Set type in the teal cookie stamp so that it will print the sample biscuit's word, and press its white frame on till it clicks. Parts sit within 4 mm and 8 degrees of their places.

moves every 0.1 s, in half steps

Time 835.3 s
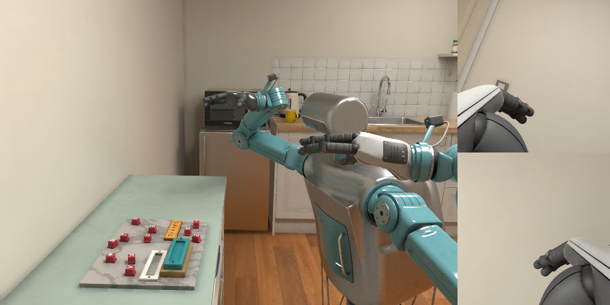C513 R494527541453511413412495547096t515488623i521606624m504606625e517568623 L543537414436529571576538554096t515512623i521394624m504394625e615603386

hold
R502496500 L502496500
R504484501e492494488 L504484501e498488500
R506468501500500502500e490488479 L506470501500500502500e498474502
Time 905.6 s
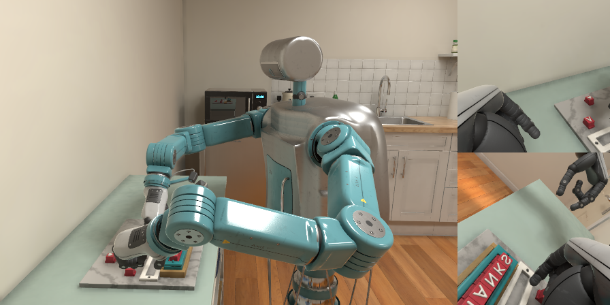C513 R455605456494600501494500400029t515516624i515577625m506543574e467558552 L461588406502582557600500496016t515475625i515431626m507457574e552569391

R495506478
hold
L500500500
hold
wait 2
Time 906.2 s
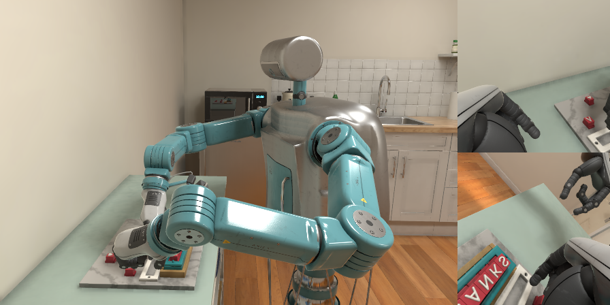C513 R455606454493600500497500400029t515516624i515577625m506543574e468557549 L461588406502582558600500496016t515475625i515431626m507457574e552569391

Rt500498500i500503500m500500501
Rt500486501i500517499m499505512
Rt500467496i502536492m498525533
Rt500455486i505544485m498565538
Rt500462483i504532486m499579522
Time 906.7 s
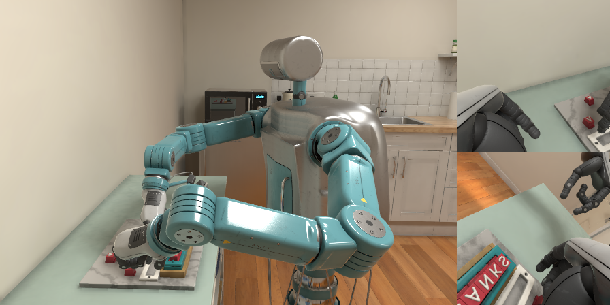C513 R455606454493600500497500400085t515487622i517609619m504566607e468557549 L461588406502582557600500496016t515475625i515431626m507457574e552569391

Rt498477486i504520488m500560503
Rt500491492m500528493
Rt501496495m500511494
Rm500506497
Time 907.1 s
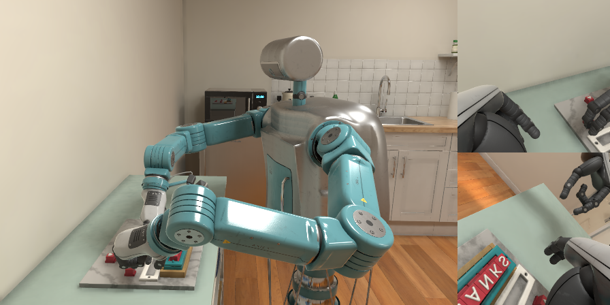C513 R455606454493600500497500400096t515464607i521629608m504626610e468557549 L461588406502582557600500496016t515475625i515431626m507457574e552569391

R500516500t501501500m500502499
R500544500500498500500t500503502i500498501m500499501
R500558500t500502502i500498502m500499502
R502554500i500499501m500501500
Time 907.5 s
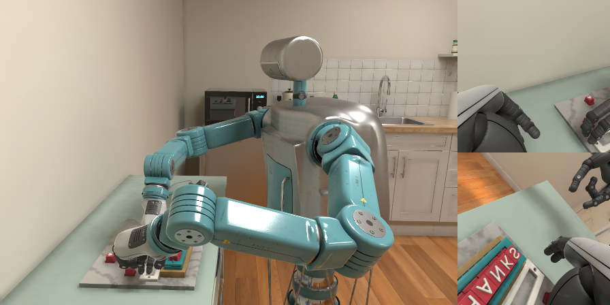C513 R455613454493600500498500400096t516466608i521628608m504628609e469561549 L461588406502582557600500496016t515475625i515431626m507457574e552569391

R502536500t500503502i500498501m500499500
R500516500t500500501i501500500m500499500
Rt500502501i500498501m500498501
Rt500504503i500497503m500498502
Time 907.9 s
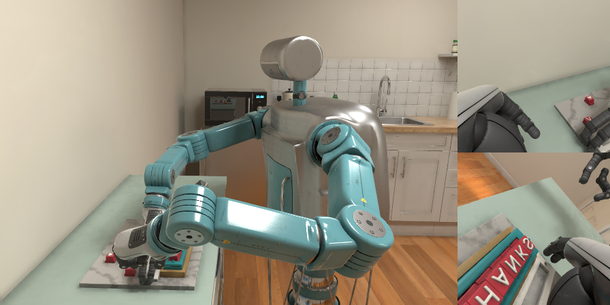C513 R455618454493600500498500400096t515467609i521627609m504628610e470564549 L461588406502582557600500496016t515475625i515431626m507457574e552569391

R500500500t500500501i500499501m500499502
Rt500500501i500501500m500501500
Ri500499501m500499501
R498500498t500506505i500493506m500493506
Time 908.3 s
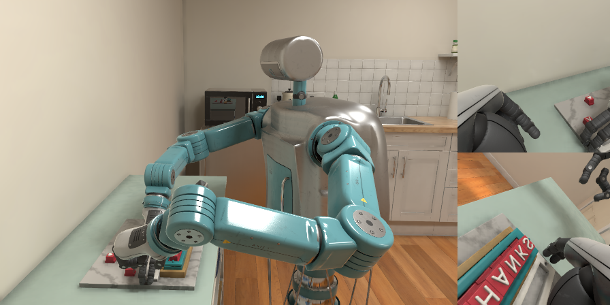C513 R455618454493600500498500400096t516468611i521626610m504627611e470564549 L461588406502582557600500496016t515475625i515431626m507457574e552569391

R498500498500502500500t500510507i500489509m500489509
Rt500505504i500498501m500499500
R500500502t500507503i500497501m500499499
Rt500504501
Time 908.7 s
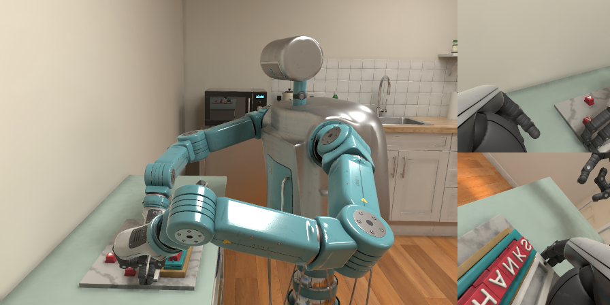C513 R455617454493600500497500400096t515473615i521621615m504622615e470563548 L461588406502582557600500496016t515475625i515431626m507457574e552569391

Ri500497502m500499501
Rm500499501
Rt500503502i500496502m500498501
Rt500504502i500495502m500498501
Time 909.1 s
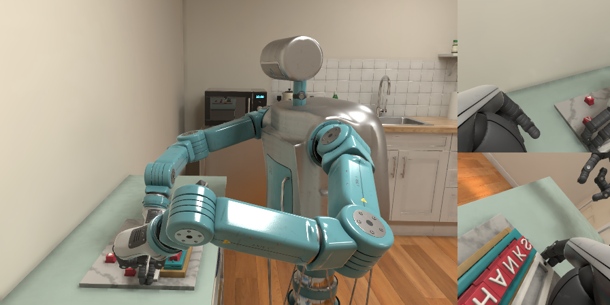C513 R455617454493600500497500400096t515474615i521620615m504621615e470563549 L461588406502582557600500496016t515475625i515431626m507457574e552569391

hold
hold
R502484500t501506503m500498501
R502466500500498500500t501507503i499495502
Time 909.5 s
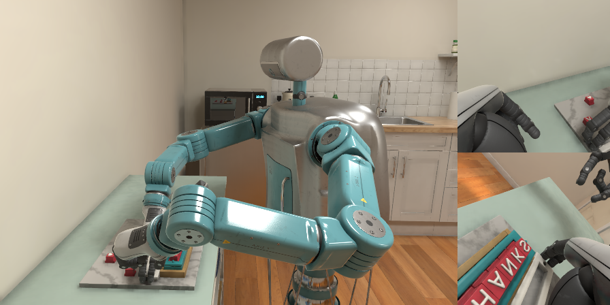C513 R455615454493600500497500400096t515475615i521619615m504620616e470563549 L461588406502582558600500496016t515475625i515431626m507457574e552569391

R500450500t501507504i499494503m500498501
R503446503t500508504m500497501e491466504
R517454508i500492504
R533468516t500510504m500497501
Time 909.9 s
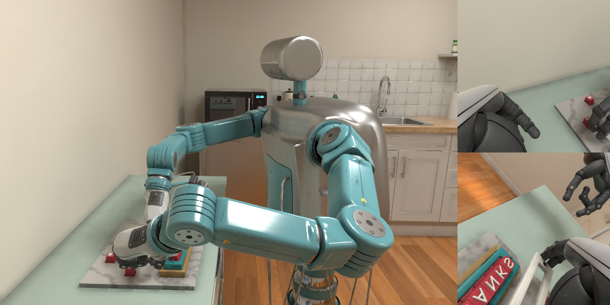C513 R457605455493600499498499400096t515475616i521619616m504620616e468557550 L461588406502582558600500496016t515475625i515431626m507457574e552569391

R546486522500502500500t500511505i500491504m500496502
R550496525
R542504522t500512505i499490504
R531508515500500498500
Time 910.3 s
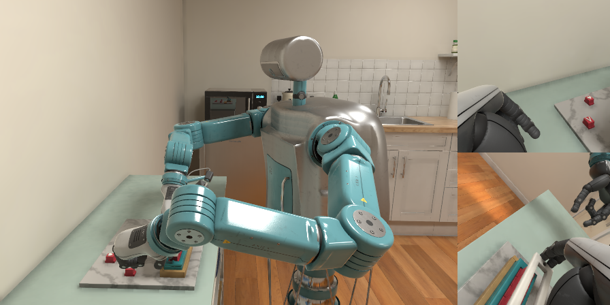C513 R466605460492600499497499400096t515475616i521618616m504619617e466556556 L461588406502582558600500496016t515475625i515431626m507457574e552569391

R519508508
hold
hold
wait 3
R500502500
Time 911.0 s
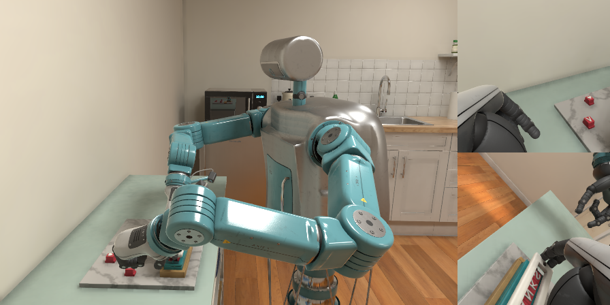C513 R468605460493600500497499400096t515476616i521619616m504619617e465557557 L461588406502582557600500496016t515475625i515431626m507457574e552569391

R500506500
R500512502
R498512500
R498512500
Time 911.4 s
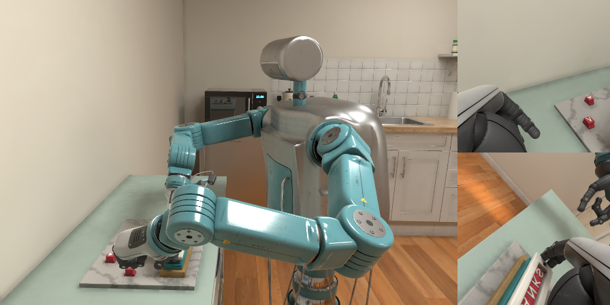C513 R468607461493600500497499400096t515476616i521619616m504619617e466558557 L461588406502582557600500496016t515475625i515431626m507457574e552569391

R500512500
R500512500
Rt499511504i500489504
R500502500
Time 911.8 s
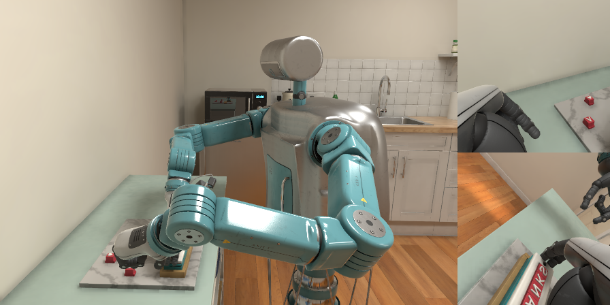C513 R468609461493600499497499400096t515476616i521618616m504619617e466559557 L461588406502582557600500496016t515475625i515431626m507457574e552569391

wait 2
Rt500508503i500493503m500497500
Rt500502501i500498501m500499500
Rt500499500i500501500m500501500
Rt500498499i500501499m500502499
Rt499497498i500501498m500502498
hold
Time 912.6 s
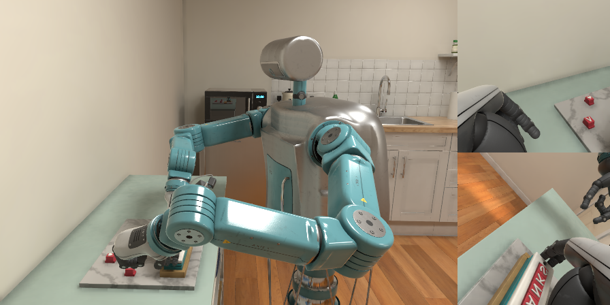C513 R468609461493600500497499400096t515474615i521620615m504621616e466559557 L461588406502582557600500496016t515475625i515431626m507457574e552569391

Rt500498499i500501499m500501499
hold
R500498500
R500492500
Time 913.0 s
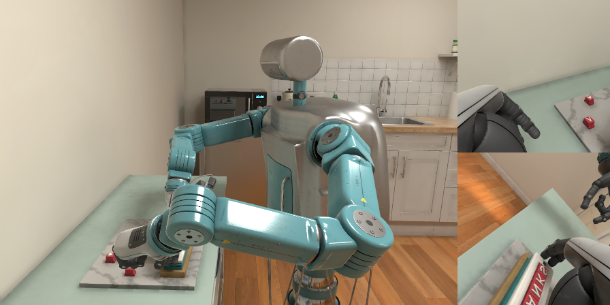C513 R468609461493600500497499400096t515472614i522621614m504622615e466559557 L461588406502582557600500496016t515475625i515431626m507457574e552569391

R500486500i500501500m500501500
R500478500497500493500t500499500e495488505
R500474500495500487500e496492509
R500482500496500489500
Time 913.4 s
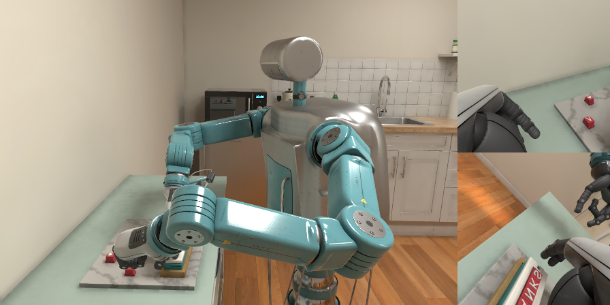C513 R468605461498600498497498400096t515471614i522622613m504623615e465558558 L461589406502582558600500496016t515475625i515431626m507457574e552569391

hold
hold
hold
Rt500501500i500499501m500499501
Rt500506504i500493505m500494505
